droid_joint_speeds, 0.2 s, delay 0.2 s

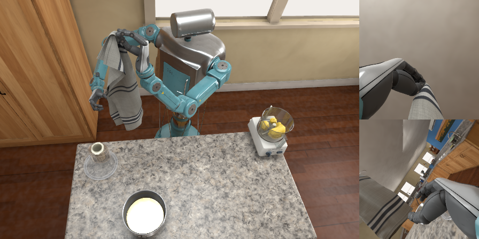R joints 51 55 -67 90 21 31 142, 530 -162 259, -3 98 21, 100 4 0, 44, tips 15 18 124, 21 76 125, 4 77 125. L joints 84 -1 -17 72 8 17 45, 538 62 798, 47 -67 58, 33 -47 -82, 0, tips 17 -44 123, 22 -55 126, 8 -51 125. Torso joints 414. Camera 975 607 1289, -49 -31 -81, -61 79 7

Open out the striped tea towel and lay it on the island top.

[0.00, 0.00, 0.00, 0.00, 0.00, 0.00, 0.00, 0.54, 0.000, 0.000, 0.000, 0.000, 0.000, 0.000, 0.000, 0.000, 0.000, 0.00, 0.00, 0.00, 0.00, 0.00, 0.00, 0.00, 1.00, 0.000, 0.000, 0.000, 0.000, 0.000, 0.000, 0.000, 0.000, 0.000, 0.000]
